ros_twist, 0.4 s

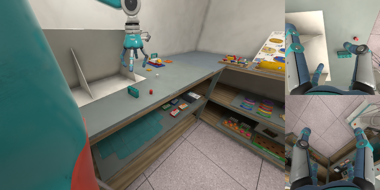R 452 -360 301, 0 0 -100, 1 100 0, 126, tips 0 -73 123, 72 0 123, 0 72 123, -72 0 123. L 384 454 135, 2 1 -100, 74 -67 1, 74, tips 0 44 123, 96 0 109, 0 -44 123, -95 0 110. Base. Head 52 34. Camera 127 69 275, 51 65 -56, 78 -62 0

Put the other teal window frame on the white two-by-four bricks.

right_twist: {linear: {x: 0.006, y: 0.000, z: -0.002}, angular: {x: 0.00, y: 0.00, z: 0.00}}
right_gripper: {position: 0.126}
right_thumb: {thumb_x: 0.000, thumb_y: 0.000, thumb_z: 0.000}
right_index: {index_x: 0.000, index_y: 0.000, index_z: 0.000}
right_middle: {middle_x: 0.000, middle_y: 0.000, middle_z: 0.000}
right_ring: {ring_x: 0.000, ring_y: 0.000, ring_z: 0.000}
left_twist: {linear: {x: 0.005, y: 0.000, z: -0.002}, angular: {x: 0.00, y: 0.00, z: 0.00}}
left_gripper: {position: 0.075}
left_thumb: {thumb_x: 0.000, thumb_y: 0.000, thumb_z: 0.000}
left_index: {index_x: 0.000, index_y: 0.000, index_z: 0.000}
left_middle: {middle_x: 0.000, middle_y: 0.000, middle_z: 0.000}
left_ring: {ring_x: 0.000, ring_y: 0.000, ring_z: 0.000}
cmd_vel: {linear: {x: -0.040, y: 0.000}, angular: {z: -0.006}}
head: {pan: 0.00, tilt: 0.00}
